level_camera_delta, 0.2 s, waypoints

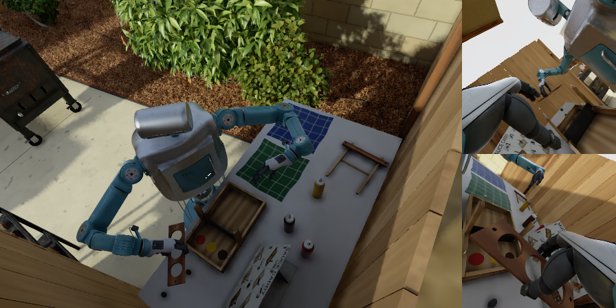R -386 1093 319, 17 98 -4, 98 -17 12, 67, tips 15 4 124, 22 86 125, 4 87 125. L -14 1042 600, -54 77 -34, 65 64 41, 90, tips 15 6 125, 21 -99 125, 4 -99 125. Base. Camera 1330, -12 81 58, 99 15 0

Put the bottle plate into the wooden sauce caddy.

R536545531498464507486t501517499i500489499m500494500 L500500500500500500501t500500500m500500500 B500500500
